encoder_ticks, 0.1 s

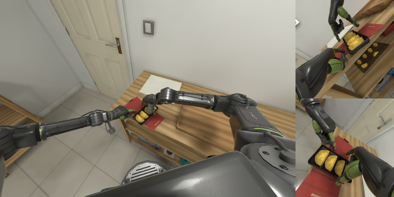R joints 55 47 -76 114 41 -57 39, 457 -111 46, 1 1 -100, 84 54 1, 68, tips 15 -10 124, 15 103 124, 7 43 74, -10 40 66, -22 39 60. L joints 68 39 -108 98 29 -9 42, 461 34 -14, 15 -26 -95, -48 82 -30, 0, tips 32 -78 94, 29 -113 120, 5 -40 64, -10 -38 59, -22 -38 54. Torso joints 448. Base. Head -14 50. Camera 96 -18 593, 62 -16 -77, -24 -97 0
2675,2581,1183,3342,2518,1400,2490,68,15,-10,124,15,103,124,7,43,74,-10,40,66,-22,39,60,2826,2495,817,3157,2372,1941,2526,0,32,-78,94,29,-113,120,5,-40,64,-10,-38,59,-22,-38,54,448,0,0,2048,1889,2616

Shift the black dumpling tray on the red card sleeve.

2662,2574,1173,3318,2518,1431,2463,68,15,-10,124,15,103,125,7,44,74,-10,40,66,-21,39,60,2834,2483,799,3149,2381,1928,2526,0,32,-78,94,28,-102,124,5,-40,63,-10,-37,59,-22,-38,55,448,0,0,2048,1891,2616
